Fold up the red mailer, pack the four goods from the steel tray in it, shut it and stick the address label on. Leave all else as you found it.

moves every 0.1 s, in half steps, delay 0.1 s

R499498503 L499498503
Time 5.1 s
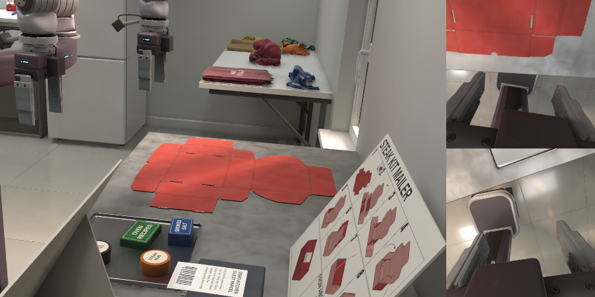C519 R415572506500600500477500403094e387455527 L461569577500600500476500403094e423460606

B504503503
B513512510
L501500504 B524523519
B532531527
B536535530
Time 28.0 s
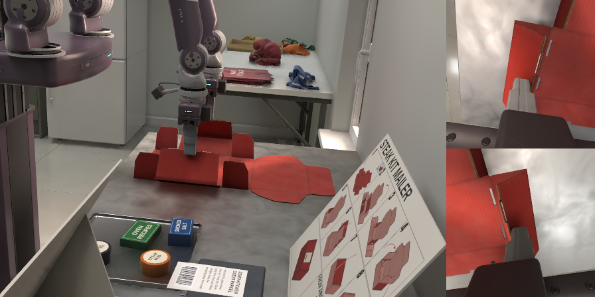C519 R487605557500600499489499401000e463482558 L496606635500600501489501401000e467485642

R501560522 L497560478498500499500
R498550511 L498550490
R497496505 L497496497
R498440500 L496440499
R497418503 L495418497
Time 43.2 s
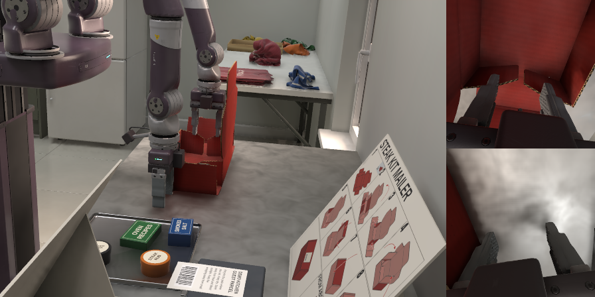C519 R473626535501600500487500401067e465500539 L495613622500600500401500513058e466493633

hold
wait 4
R505502503
R507504503
R507502503
hold
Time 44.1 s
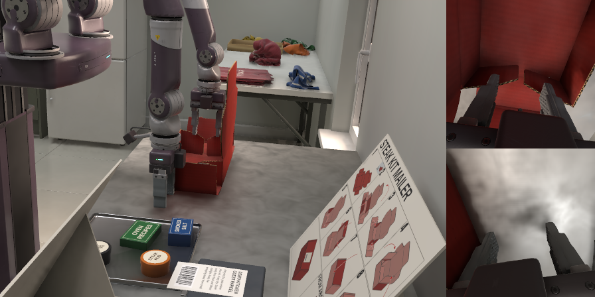C519 R474627535500600500487500401067e465501539 L495613622500600500401500513058e466493633

hold
R501484512
R501468522
R502466526
R505472521
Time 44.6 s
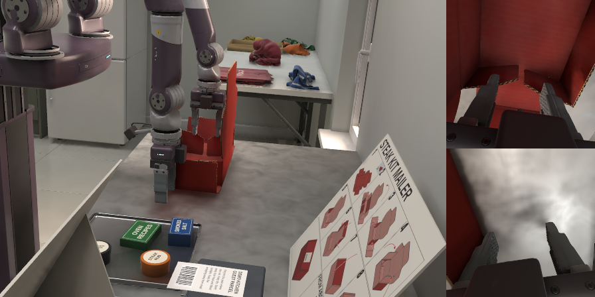C519 R474623538501600500487500401067e465497541 L495613622500600500401500513058e466493633

R505484513
hold
R505500503
hold
hold
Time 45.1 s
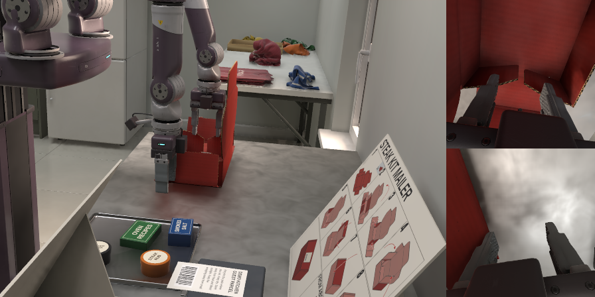C519 R474619540501600500488500401067e465493543 L495613622501600500401500513059e466493633

R507486513
R508474523
R507472529497500503500
R509474529493500504500
R508480523490502502500e485484541
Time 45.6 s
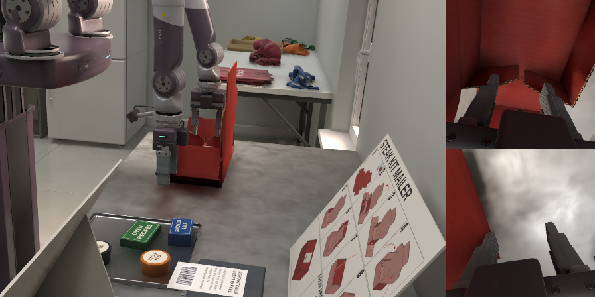C519 R475614544499600499488499401067e463488549 L495613622501600500401500513058e466493633

R506490515494502499500e495492522
L501524504500500502500
hold
hold
hold
